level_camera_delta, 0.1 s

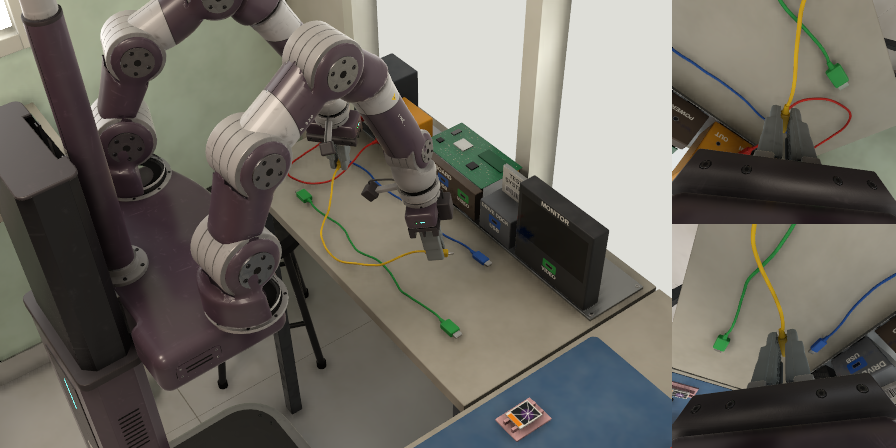R 88 1177 1202, 19 98 -3, 15 0 99, 11. L -76 1176 1460, 5 98 17, -96 0 28, 11. Base. Camera 2051, -5 68 74, 100 7 0

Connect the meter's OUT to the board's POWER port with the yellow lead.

R495500542501481501489 L507500521500518500490 B500500500
